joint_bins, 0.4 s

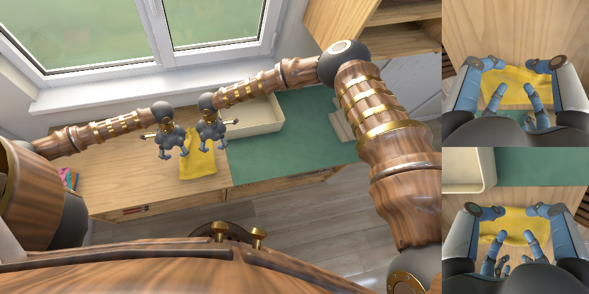R joints 1 84 -124 88 83 -56 -63, 562 128 939, 0 0 -100, -91 42 -1, 66, tips 0 -42 179, 43 0 178, 0 43 179, -43 0 179. L joints 73 60 -116 117 50 -86 -62, 499 299 932, -1 5 -100, 42 91 4, 66, tips 0 43 179, 42 0 179, 0 -42 179, -43 0 179. Torso joints 552. Base. Camera 101 13 1777, 46 7 -88, 15 -99 0

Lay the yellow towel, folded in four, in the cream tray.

128 128 128 127 128 127 128 78 128 130 128 126 128 128 128 125 128 131 128 128 127 128 128 128 127 127 129 76 128 125 128 124 128 127 128 132 127 133 128 127 128 128 128 128
